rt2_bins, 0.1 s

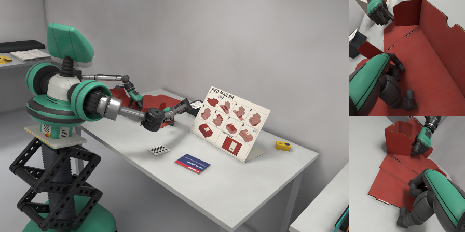R 593 -236 6, 3 24 -97, 11 96 24, 14, tips 15 14 108, 21 42 64, 6 44 74, -10 41 66, -21 39 60. L 598 36 -1, 1 1 -100, -8 100 1, 30, tips 16 -16 107, 16 -78 107, 6 -44 74, -10 -40 66, -21 -39 60. Base. Camera -774 -1328 858, 73 55 -42, 62 -78 6

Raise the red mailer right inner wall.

0 129 128 132 128 128 128 226 128 128 128 128 128 128 128 128 128 128 128 128 128 128 128 128 128 128 128 128 128 150 128 128 128 128 128 128 128 128 128 128 128 128 128 128 128 128 128 128
